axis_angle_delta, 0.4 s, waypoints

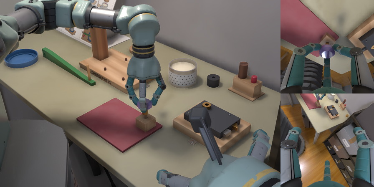R 429 -105 1062, 19 74 -65, 95 -30 -6, 142, tips 0 -82 147, 71 41 147, -71 41 147. L 392 444 827, -2 -10 -99, 96 29 -5, 38, tips 0 26 146, 24 -13 146, -23 -14 146. Base. Camera 285 -449 1448, 9 83 -55, 99 -13 -4

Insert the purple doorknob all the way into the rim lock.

right position: 0.0 0.0 0.0; rotation: 0.35 0.94 -0.01 0.1
left position: 0.0 -0.1 2.6; rotation: 0.65 0.45 -0.61 0.1; gripper: 2.3; thumb: 0.0 -1.6 -0.6; index: -2.0 1.1 -0.9; middle: 1.9 1.1 -0.9
base: 0.0 0.0 0.0
